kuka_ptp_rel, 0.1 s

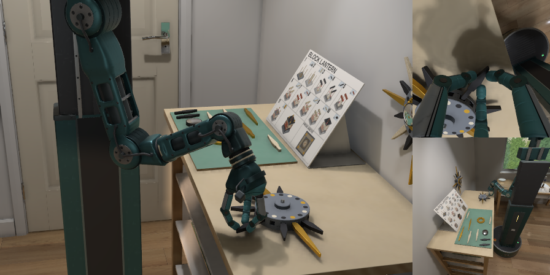R joints -58 9 110 -16 -82 -159, 316 321 30, 0 0 -100, -83 -56 0, 20, tips 0 -18 152, 16 9 152, -16 9 152. Torso joints 724. Base. Camera 1432 -51 742, -90 22 -39, 23 97 2

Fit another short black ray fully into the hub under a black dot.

PTP_REL {A1 -0.84, A2 0.47, A3 -0.67, A4 -0.52, A5 -0.01, A6 0.77}
GRIP(5.1)
SET_middle({middle_x 0.9, middle_y 0.0, middle_z 0.1})
